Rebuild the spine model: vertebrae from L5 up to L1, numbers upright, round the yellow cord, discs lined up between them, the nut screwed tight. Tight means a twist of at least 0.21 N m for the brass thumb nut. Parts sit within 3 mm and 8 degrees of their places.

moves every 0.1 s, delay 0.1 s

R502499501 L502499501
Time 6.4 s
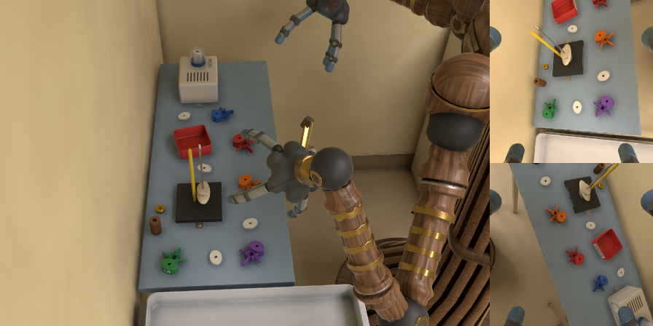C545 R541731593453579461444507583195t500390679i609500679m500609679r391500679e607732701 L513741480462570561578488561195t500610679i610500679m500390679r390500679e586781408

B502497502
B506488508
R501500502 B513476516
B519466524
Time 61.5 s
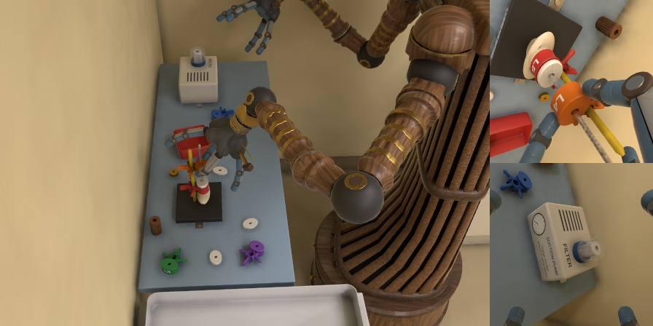C545 R493783698430550449434484574195t500390679i609500679m500609679r391500679e619813710 L468790536442581499483487402044t500531679i616500677m500468679r385500677e558724446

L501518501
L501512500t500494497m499511495
L501506500t500498499m499504498
Lt500501500m500499500
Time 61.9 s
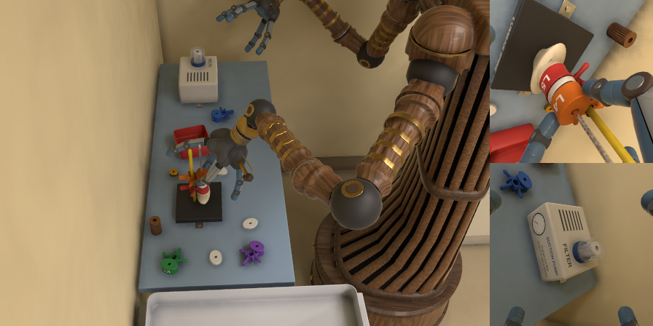C545 R493783698430550449434484574195t500390679i609500679m500609679r391500679e619813710 L468801536442581499483487402044t500531679i616500677m500468679r385500677e559729446

Lt500501500
Lt500502500m500498500
Lt500502500m500498500
Lt500505500i506500497m500495500r494500498
Lt500506500i517500491m500495500r484500492
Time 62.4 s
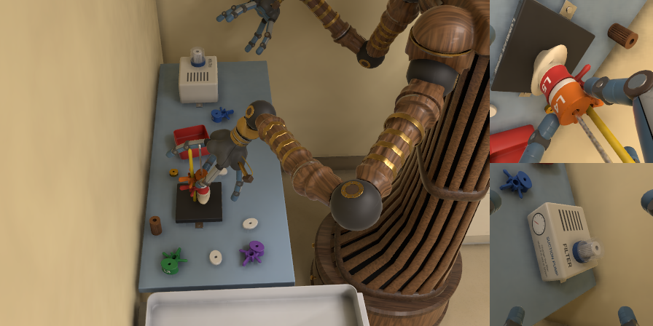C545 R493783698430550449434484574195t500390679i609500679m500609679r391500679e619813710 L468801536442581499483487402049t500534679i616500677m500465679r385500677e559729446

Li520500488r483500491
Li519500487r484500490
Li514500489r485500489
Li510500492r488500491
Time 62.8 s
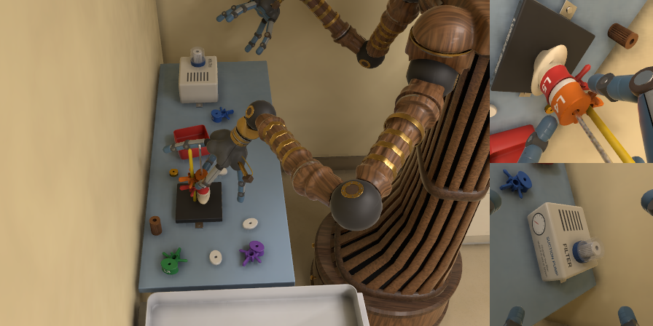C545 R493783698430550449434484574195t500390679i609500679m500609679r391500679e619813710 L468801536442581500483487402059t500540679i635500666m500461679r367500668e559729446

Lr492500493
hold
Lr498500498
Li501500499r495500496
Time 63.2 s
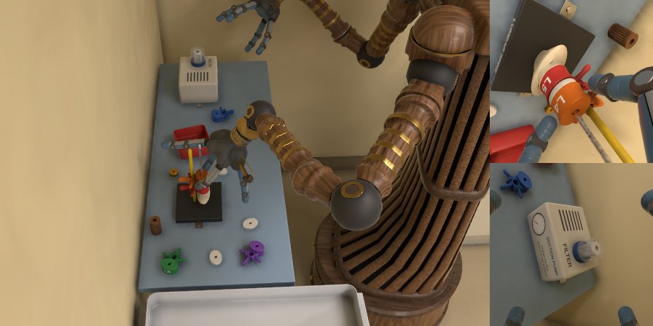C545 R493783698430550449434484574195t500390679i609500679m500609679r391500679e619813710 L468801536442581499483487402060t500540679i645500659m500461679r357500660e559729446

hold
L501498500r497500497
L502489500
L503478500
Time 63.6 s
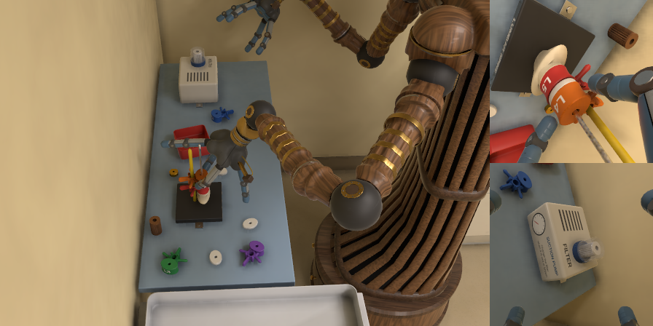C545 R493783698430550449434484574195t500390679i609500679m500609679r391500679e619813710 L468801536442581500483487402060t500540679i646500658m500461679r354500657e559729446

L503470500
L505467501
L513466501
L521467501e506478495
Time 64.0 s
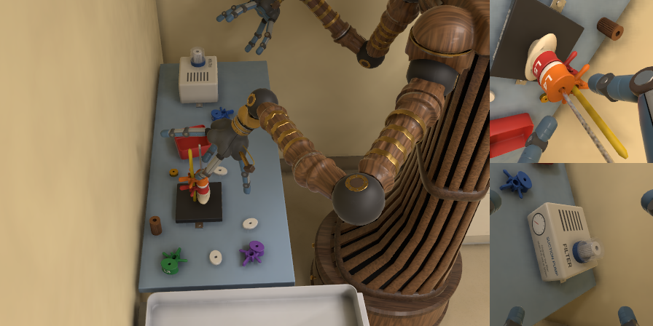C545 R493783698430550449434484574195t500390679i609500679m500609679r391500679e619813710 L469789536442581500483487402060t500540679i646500657m500461679r354500657e559722445

L524465499500500496500e505471495
L521463496500500492500e505466497
L516469494500500491500
L511478494500500491500
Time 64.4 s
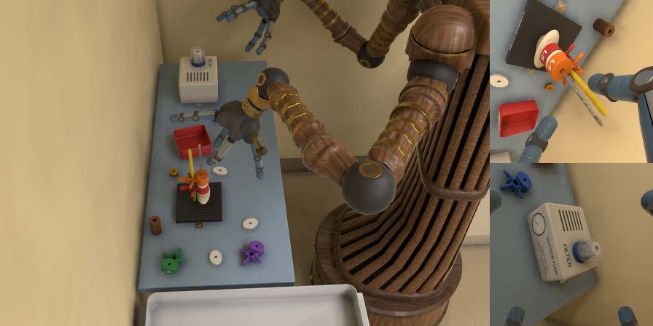C545 R493783698430550449434484574195t500390679i609500679m500609679r391500679e619813709 L478774535446584499483488402060t500540679i646500657m500460679r354500657e562710443

L506488495500500494500
L502495498
hold
hold
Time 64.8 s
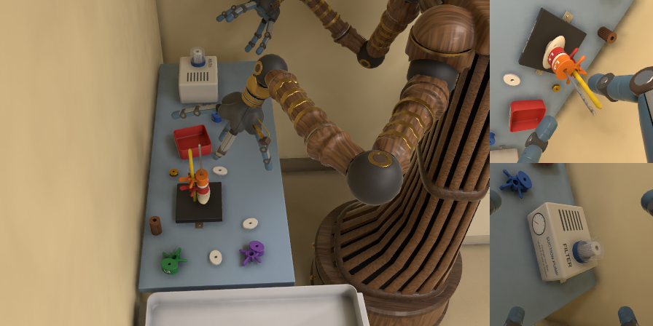C545 R493783698430550449434484574195t500390679i609500679m500609679r391500679e619813709 L481768534453588500482490402060t500540679i646500657m500461679r354500657e564704442

hold
Lt500508502i496500503m500491502r505500504
Lt500530506i485500511m500470506r515500512
Lt500547504i473500517m500448503r527500517
Lt500555497i470500517m500444498r530500517
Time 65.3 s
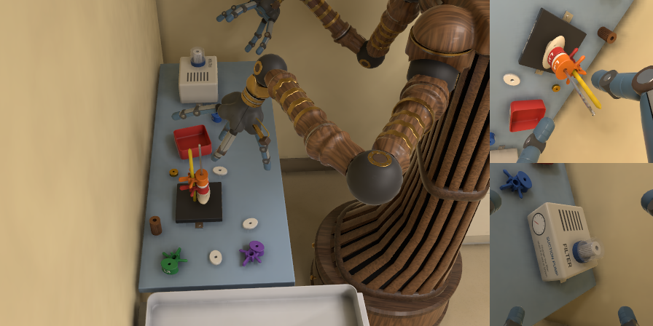C545 R493783698430550449434484574195t500390679i609500679m500609679r391500679e619813709 L481768534453588499482490402082t500552683i640500662m500450682r359500662e564704442

Lt500539494i478500511m500458494r522500511
Lt500519495
Lt500508498
hold
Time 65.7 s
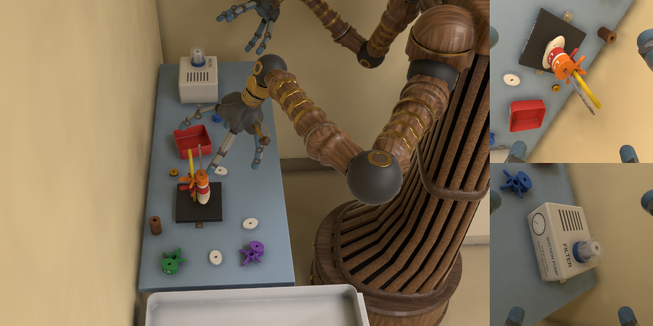C545 R493783698430550449434484574195t500390679i609500679m500609679r391500679e619813709 L481768534453588499482490402191t500605680i612500678m500395681r387500678e564704442

Lt500502499r501500500
Lt500495500i497500500m500502500r503500500
L501495500i494500500m500505500r505500500
L502491500t500495500m500507500r507500500
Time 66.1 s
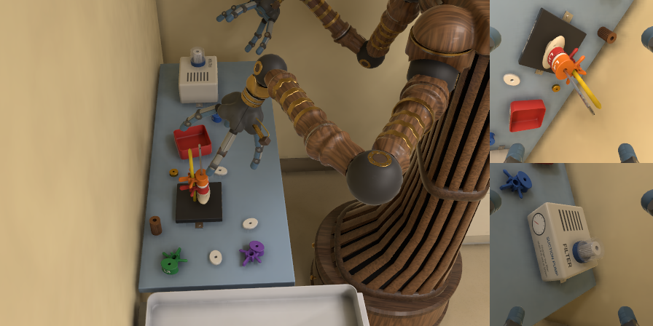C545 R493783698430550449434484574195t500390679i609500679m500609679r391500679e619813709 L481768534453588499482490402195t500609679i609500679m500391679r391500679e564704442

L502488500t500497500i495500500m500504500r504500500
L502488500t500496500i495500500m500503500r504500500
L502489499499500501500t500498500i495500500m500503500r504500500
L503490498t500496500i495500500m500505500r504500500
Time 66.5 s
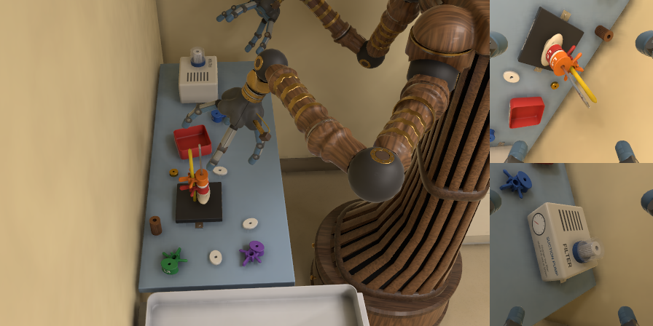C545 R493783698430550449434484574195t500390679i609500679m500609679r391500679e619813709 L481764533453588499482490402185t500602679i601500679m500398679r398500679e564702442

L505493497500500501500t500492500i495500500r504500500
L507497495500501502500t500495500i495500500m500505500r504500500
L508501495t500493500i495500500r504500500
L508505495500500501500t500498499i495500500m500505499r505500499
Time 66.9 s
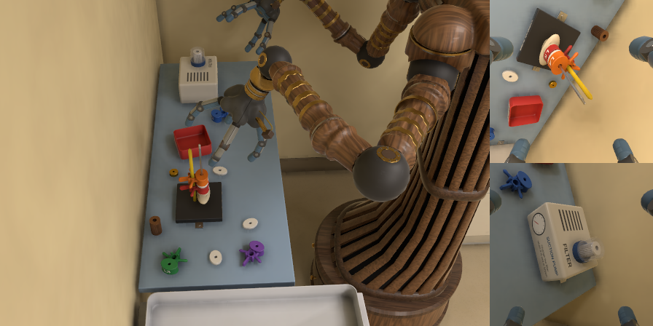C545 R493783698430550449434484574195t500390679i609500679m500609679r391500679e619813709 L483761532451587499481489402171t500595679i595500679m500403680r403500679e567700441

L507507496499499501500t500494499i495500500m500503499
L506508497499500501500t500498500i495500500m500504500r504500500e503502499
L506508497t500496500i495500500m500505500r505500500e505503497
L505507496500500501500t500497500i495500500m500505500r506500500e504504499
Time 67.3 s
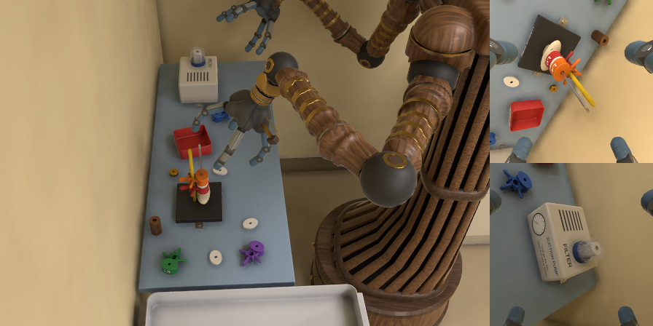C545 R493783698430550449434484574195t500390679i609500679m500609679r391500679e619813710 L485764530450587498482488402162t500590679i590500679m500408679r408500679e570702439

L506507496t500493500i495500500m500504500r505500500
L506509497499500500500t500496500i495500500m500505500r505500500
L505508497499500499500t500493500i495500500m500505500r506500500
L505508497t500498500i495500500m500506500r505500500
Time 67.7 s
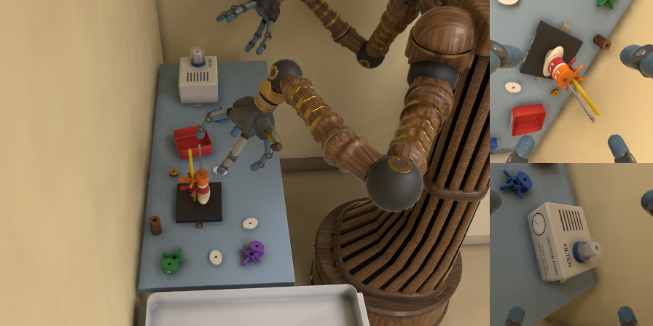C545 R493783698430550449434484574195t500390679i609500679m500609679r391500679e619813710 L488768528449586498482487403150t500583679i583500679m500414679r415500679e573704438

L505508496500500498500t500493500i495500500m500505500r505500500
L505508496499500498500t500498500i495500500m500505500r505500500
L505508497499500497500t500493500i495500500m500505500r505500500
L505508497500500496500t500498500i495500500m500505500r505500500
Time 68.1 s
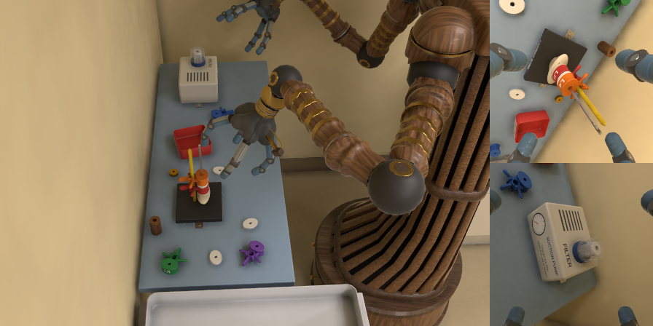C545 R493783698430550449434484574195t500390679i609500679m500609679r391500679e619813710 L489772526452587497481486403137t500578679i577500679m500421679r421500679e574706437

L505508497500499496500t500493500i495500500m500505500r505500500
L505508497500500496500t500496500i495500500m500505500r505500500
L505508497500500495500t500496500i495500500m500505500r505500500
L505507496500500494500t500495500i495500500m500505500r505500500
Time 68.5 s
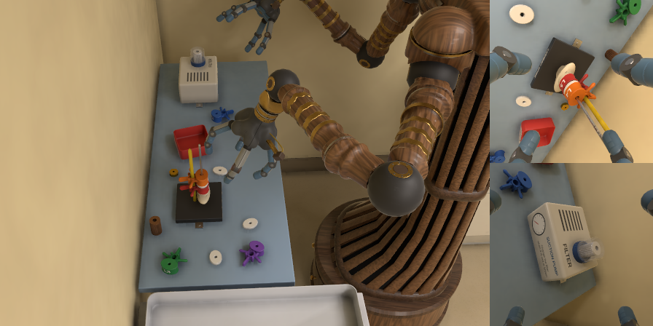C545 R493783698430550449434484574195t500390679i609500679m500609679r391500679e619813710 L491776525457590497481488403125t500571679i571500679m500426679r427500679e574707437

L505507497500500494500i495500500m500505500r505500500
L505507497500500493500t500495500i495500500m500505500r505500500
L505508497500500492500t500495500i495500500m500505500r505500500
L504508496500500492500t500495500i495500500m500507500r505500500
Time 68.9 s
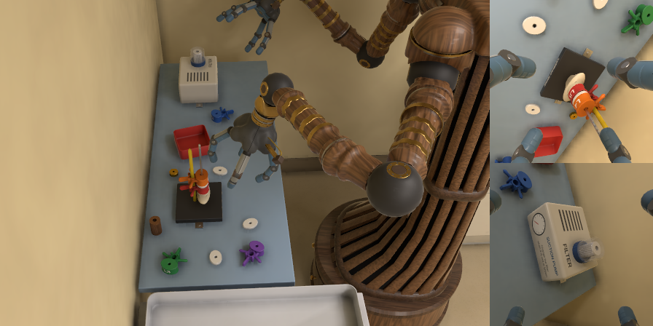C545 R493783698430550449434484574195t500390679i609500679m500609679r391500679e619813710 L493780523466594497480490403114t500566679i566500679m500432679r433500679e573707438

L504508496500500493500t500495500i495500500m500505500r505500500
L505507496500500492500t500495500i495500500m500505500r505500500e494499502
L505507496501500492500t500495500i495500500m500505500r505500500e493499504
L505507496501500492500t500495500i495500500m500505500r505500500e494499503
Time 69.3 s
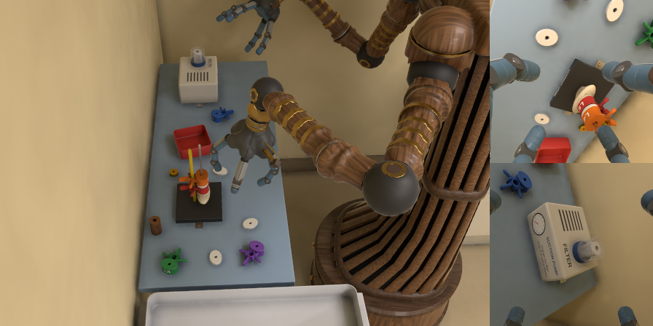C545 R493783698430550449434484574195t500390679i609500679m500609679r391500679e619813710 L495784521478597497478493403102t500560679i560500679m500438679r439500679e571707438

L505507496501500492500t500495500i495500500m500505500r505500500
L505506496500500492500t500495500i495500500m500505500r505500500
L506507496500500492500t500495500i495500500m500505500r505500500
L507506495501500493500t500495500i495500500m500505500r505500500
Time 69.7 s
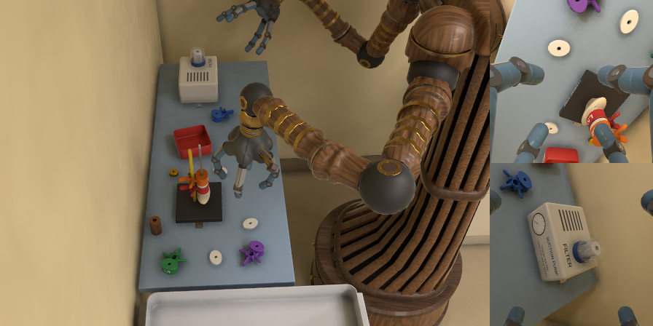C545 R493783698430550449434484574195t500390679i609500679m500609679r391500679e619813710 L497788519490599499478497403089t500553679i554500679m500444679r444500679e569707439

L507505495501500495500t500495500i495500500m500505500r505500500
L507505495500500496500t500495500i495500500m500505500r505500500
L507505494t500495500i495500500m500505500r505500500
L507507495500500499500t500497500i496500500m500505500r505500500
